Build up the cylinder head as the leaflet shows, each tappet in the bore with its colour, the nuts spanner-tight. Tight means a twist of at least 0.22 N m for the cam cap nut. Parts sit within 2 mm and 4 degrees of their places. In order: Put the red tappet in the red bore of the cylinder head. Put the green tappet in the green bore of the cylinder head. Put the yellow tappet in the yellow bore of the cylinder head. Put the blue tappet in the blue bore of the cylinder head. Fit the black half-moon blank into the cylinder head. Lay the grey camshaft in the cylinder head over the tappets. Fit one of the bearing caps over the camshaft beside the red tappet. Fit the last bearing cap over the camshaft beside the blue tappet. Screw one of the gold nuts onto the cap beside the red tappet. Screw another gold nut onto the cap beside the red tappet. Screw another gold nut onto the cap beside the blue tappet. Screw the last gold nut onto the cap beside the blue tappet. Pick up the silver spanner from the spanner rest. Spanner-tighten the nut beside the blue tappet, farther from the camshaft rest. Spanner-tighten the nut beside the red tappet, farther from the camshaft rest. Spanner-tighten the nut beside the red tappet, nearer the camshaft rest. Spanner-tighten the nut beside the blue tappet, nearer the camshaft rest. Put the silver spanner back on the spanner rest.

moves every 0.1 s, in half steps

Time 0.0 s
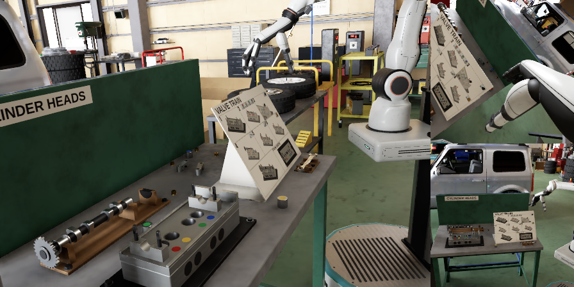C517 R550540606499600500400499499137t521485675i530648677m506649678r482650673l460647646e687475618

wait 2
Ri501500500m501500500r500485502l500497502
Ri503500500m502500500r501441491l502469509
Rm503500500r502416458l509424494
Ri503501500r503428424l511413455
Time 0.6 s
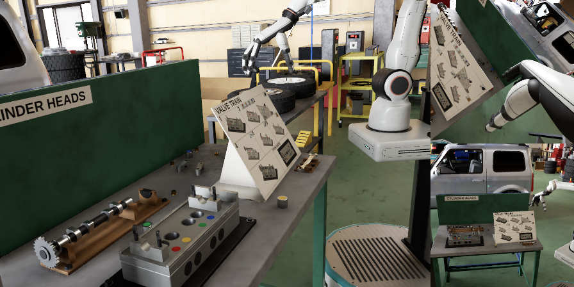C517 R550540606499600500400499499137t521485675i532648677m508649678r483591662l463611655e687475618

Rr501466433l506444432
Rr501493463l502483451
Rr501500491l501500480
Ri500499500r501500497l501501493
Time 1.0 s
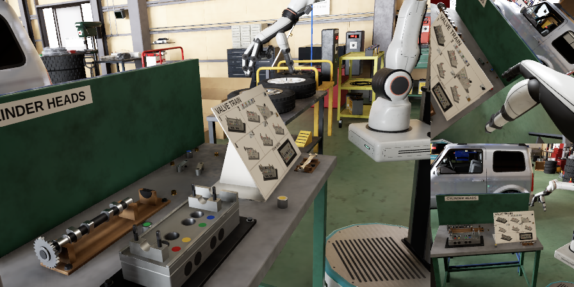C517 R550540606499600500400499499137t521484675i534648677m509649678r485557595l469554590e687475618

R498498502t500506502i500494501m500494500
R494496501t500511502i500489501m500488500
R487496502500498500500t500511501i500492499m500488500
R479498504500496500500t500511500i500496498m500488500
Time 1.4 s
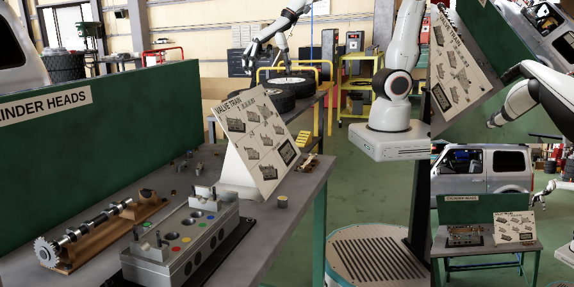C517 R549540606500600500400500498122t522494677i533635680m509639678r486557594l470555585e685475618

R473502505498494500500t500509499i500495498m500488500
R470510507498492500500t500511500i500490500m500488500
R466518510498492502500t500512500i500488500m500488500
R463526512498490502500t500512500i500487500m500488500
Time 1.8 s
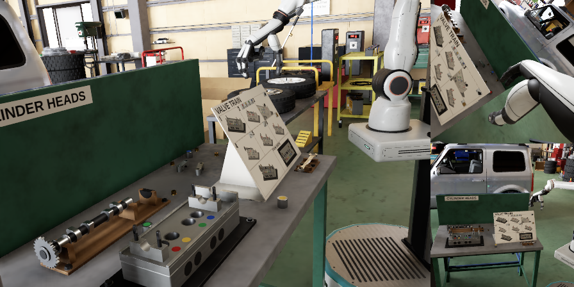C517 R542542608500600499400500493097t522507677i533625678m509624678r486557594l470555585e678474617

R463534512500488502500t500511500i500488500m500488500
R465538512500490502500t500510500i500488500m500488500
R469542513498490502500t500510500i500488500m500488500
R471544513498490500500t500510500i500488500m500488500
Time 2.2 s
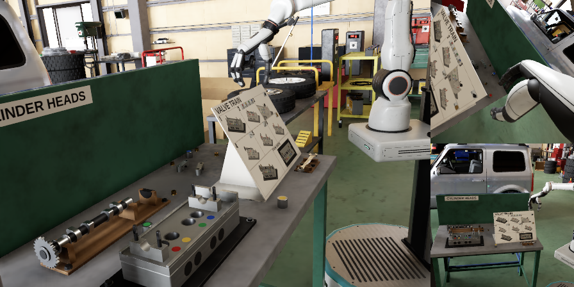C517 R535549610500600498401500485072t522519677i533612678m509611678r486557594l470555585e668474617

R473546513500488500500t500509500i500490500m500495500
R474546511500488502500t500509500i500495500m500495500
R475546512500490502500t500502499m500497499l500501499
R478546510500490502500t501514497i499492498m500490497r500501497l501501497
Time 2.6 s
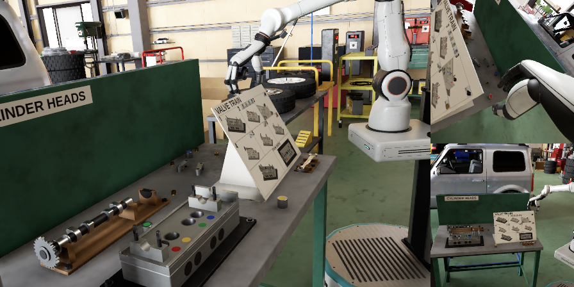C517 R527561613501600498403501475050t522530677i533601678m509601678r486557594l470555585e658474618

R478548508500490502500t500502500i500499500m500499500r500501500l501500500
R478550508498490502500t500510499i500495499m500497499r500500499l501500499
R478550508500490502500t501518496i500492498m500493498r500501496l500501497
R479548506500490502500t499497501i500502501m500503501r500500501l500500501
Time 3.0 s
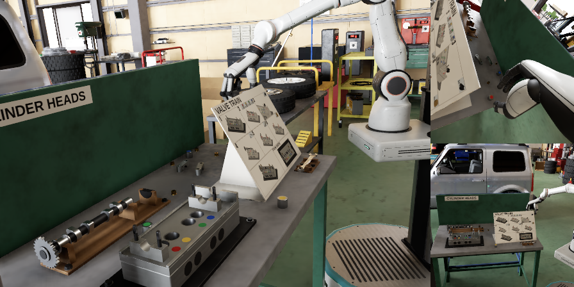C517 R523571614501600498405500468038t522538675i533597677m509597677r486557593l470556584e648476620

R479548506500488500500
R479550506500488500500t499486503r500500503l500500502
R477550504500490502500r500500501l500500501
R479548502502490502500
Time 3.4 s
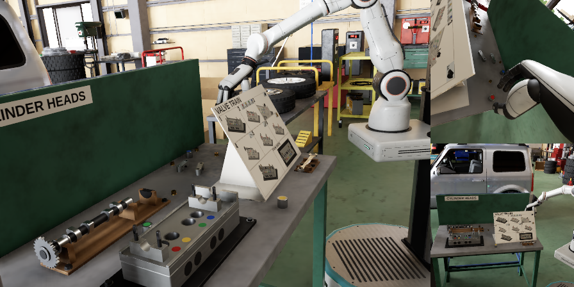C517 R517583615501600498409500459046t521533677i533599678m509600678r486557593l469556584e638479622

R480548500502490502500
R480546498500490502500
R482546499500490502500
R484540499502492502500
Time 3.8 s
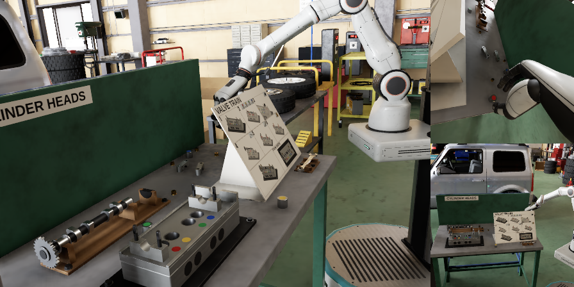C517 R512594615501600499412501452046t521533676i533600678m509600678r486557594l469556585e629484623

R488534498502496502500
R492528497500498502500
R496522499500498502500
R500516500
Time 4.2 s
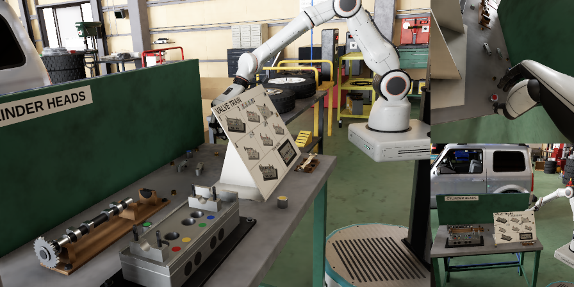C517 R509601615501600500414500449046t521533676i533600678m509600678r486557594l469556585e624486624

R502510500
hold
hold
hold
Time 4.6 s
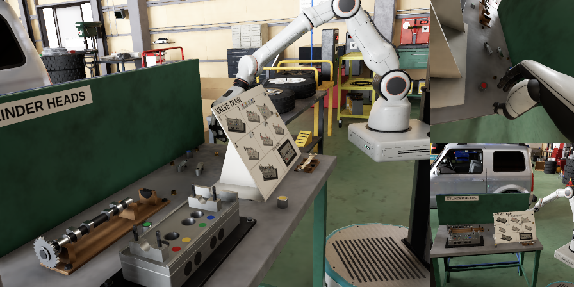C517 R509603615500600500414500449046t521533676i533600678m509600678r486557594l469556585e624487624

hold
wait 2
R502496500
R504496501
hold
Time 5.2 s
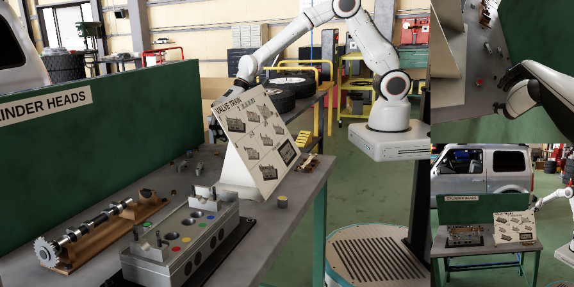C517 R509602615500600500414500449046t521533676i533600678m509600678r486557594l469556585e624487624

R502498500
hold
hold
R505492495500492500500
R508480487500484500500
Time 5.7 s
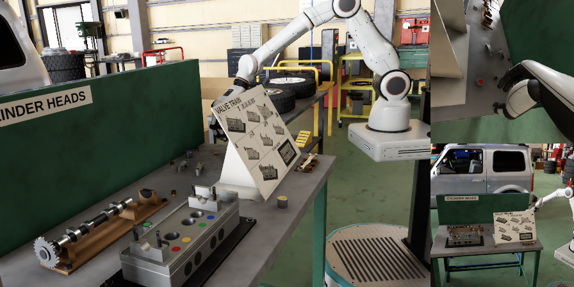C517 R510601614500600500416500446046t521533676i533600678m509600678r486557594l469556585e624487624

R513476474500472500500
R518480459498460500500
R518494446498452500500
R517506440498452498500
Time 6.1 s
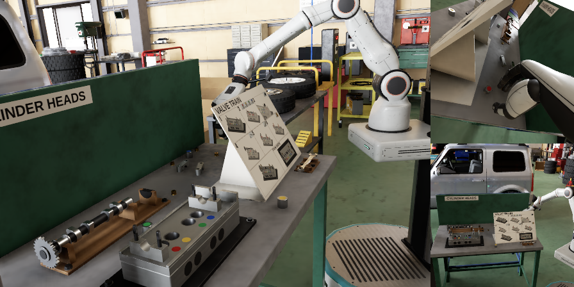C517 R513598606499600500433500426046t521533677i533600678m509600678r486557594l469556585e623487623

R516516444498462498500
R512522455498474498500
R509516473498486500500
R504506489498494500500
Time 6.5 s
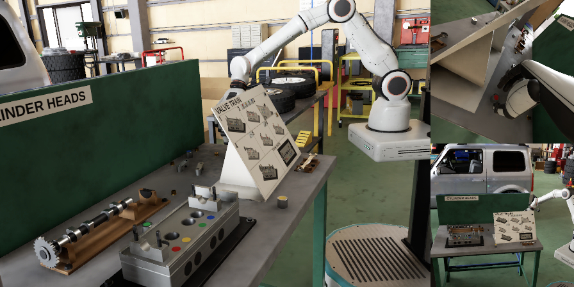C517 R515602596500600500451500413046t521533677i533600678m509600678r486557594l469556585e618490621

R502500498
hold
hold
hold
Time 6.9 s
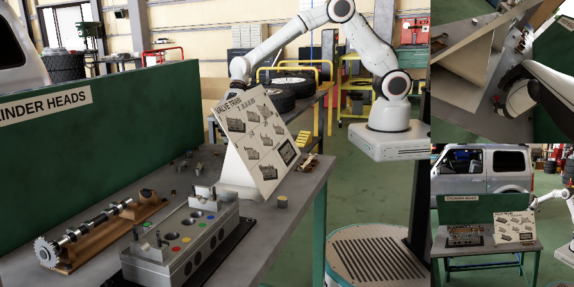C517 R515603595501600500451500413046t521533677i533600678m509600678r486557594l469556585e618491621

R502512502500502500500
R502526502
R502530500
R500524500
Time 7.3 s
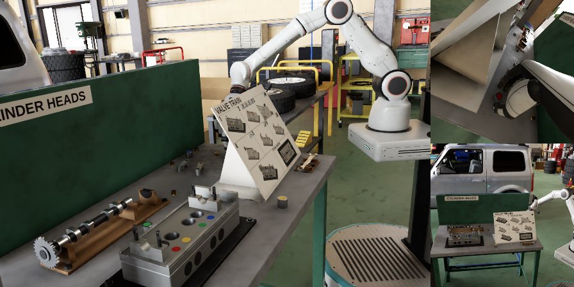C517 R515607596501600500451500413046t521533677i533600678m509600678r486557594l469556585e616492621

R502514500
R502504500
hold
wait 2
Rt500506500i500494500m500495500
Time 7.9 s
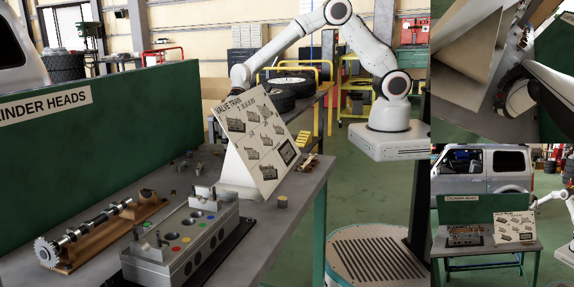C517 R515609596501600500451500413046t521533677i533600678m509600678r486557594l469556585e615493621

hold
Ri500493500m500495500
Rt500504500i500493500m500495500
Rt500504500i500494500m500495500
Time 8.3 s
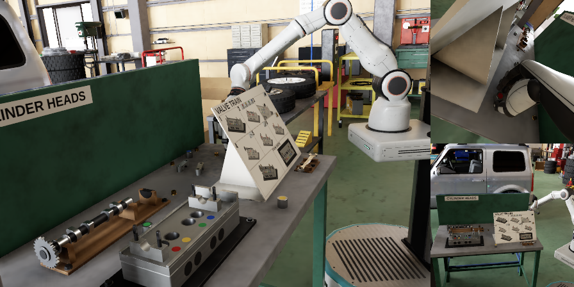C517 R515609596501600500451500413031t522540677i533590679m509593678r486557594l469556585e615493621

Ri500493499m500495500
Rt500504500i500493499m500495500
Rt500504500i500494500m500495500
Rt500499500i501500500m500495500
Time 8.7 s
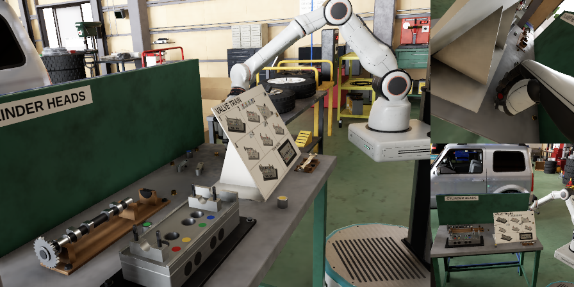C517 R515609596501600500451500413022t521543677i534585679m508587678r486557594l469556585e615493621

Rt500499500i500501500m500495500
Rt500503499i500497499m500500499
Rt500509498i499495499m500499499r500500499l501500498
Rt500511498i499494499m500499499r500500496l501501496
